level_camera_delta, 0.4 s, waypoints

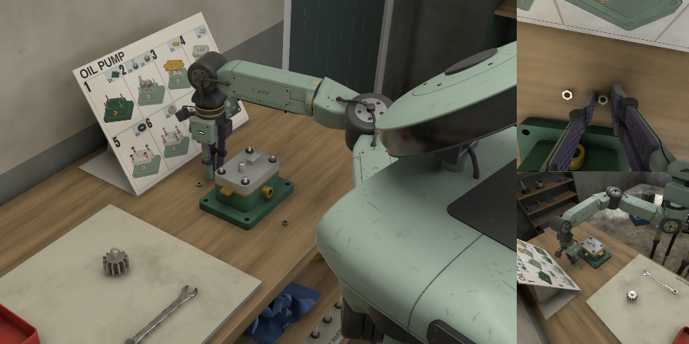R -98 829 1198, 0 100 0, 44 0 90, 22. Base. Camera 848, 1 57 82, 100 -1 0

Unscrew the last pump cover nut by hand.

R500490500500500500499 B500500500
